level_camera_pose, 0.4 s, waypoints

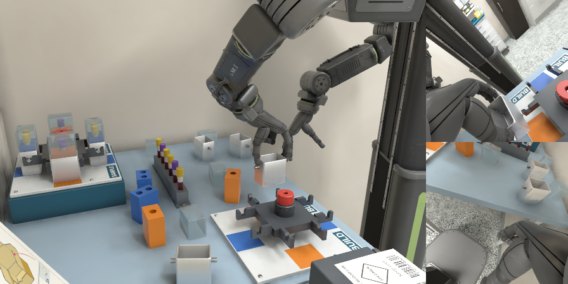R 272 449 1082, 38 90 -22, -92 39 0, 81, tips 13 -10 103, 18 89 104, 3 90 105, -11 90 102, -24 88 86. L 124 344 792, -1 100 0, -92 0 -38, 52, tips 13 -8 105, 20 -73 105, 6 -73 105, -8 -33 49, -18 -33 44. Base. Camera 1287, 0 36 93, 100 0 0
R568612521538590478408539500081t500500500i500500500m500500500r500500500l500500500 L531586448499600500408500462052t500500500i500500500m500500500r500500500l500500500 B500500500

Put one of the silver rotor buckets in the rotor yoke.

L529587438500600500406500465037t502473495i499514499m500515497r500499499l500499499
